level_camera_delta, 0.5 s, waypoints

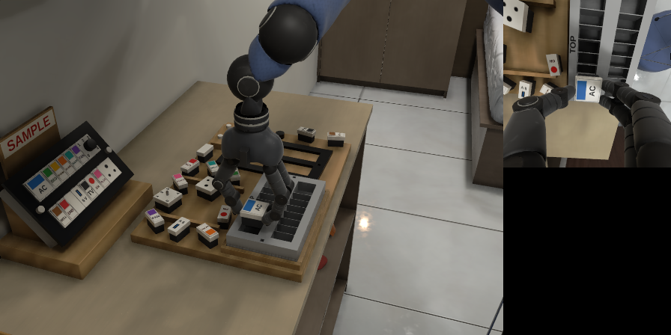R -2 591 786, 1 100 0, 95 -1 -30, 41, tips 0 -31 176, 15 32 178, -15 31 178. Base. Camera 697, -1 54 84, 100 1 0

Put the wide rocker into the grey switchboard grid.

R498501498500501500484t500513497i500489497m500488497 B500500500
